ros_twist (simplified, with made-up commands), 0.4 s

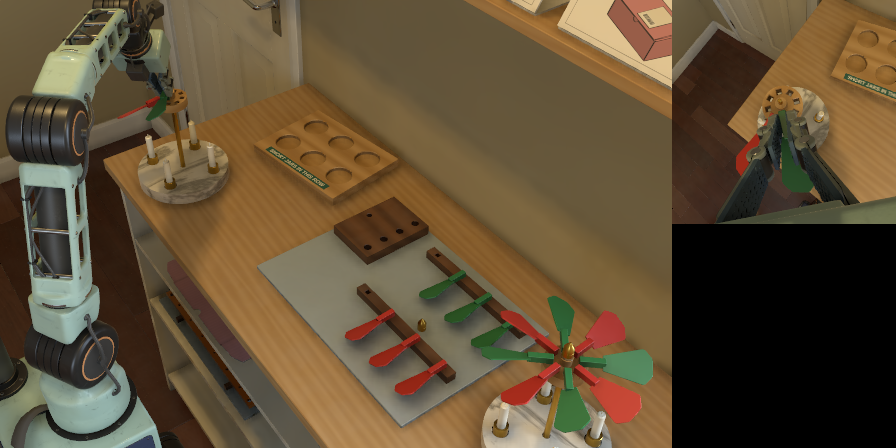R 413 443 1120, 34 40 -85, 76 -65 0, 9. Base. Camera -91 -937 2019, 41 62 -67, 83 -56 -2

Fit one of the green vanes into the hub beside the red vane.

twist: {linear: {x: -0.003, y: 0.000, z: -0.008}, angular: {x: 0.00, y: 0.00, z: 0.00}}
gripper: {position: 0.000}
cmd_vel: {linear: {x: 0.000, y: 0.000}, angular: {z: 0.000}}
